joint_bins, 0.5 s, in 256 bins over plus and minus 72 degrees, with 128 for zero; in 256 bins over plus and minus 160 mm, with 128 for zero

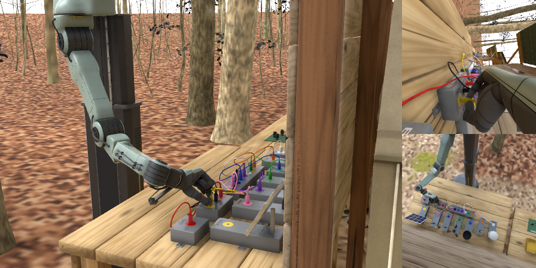R joints -62 32 52 65 -94 -150, 164 614 67, -35 66 -67, -93 -31 19, 0, tips 19 42 129, 24 67 133, 8 54 76, -13 52 67. Torso joints 688. Base. Camera 1444 1177 625, -88 -41 -23, -42 91 -2

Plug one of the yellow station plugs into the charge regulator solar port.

128 130 120 128 131 123 0 128 128 128 128 128 128 128 128 128 128 128 128 128 128 128 128
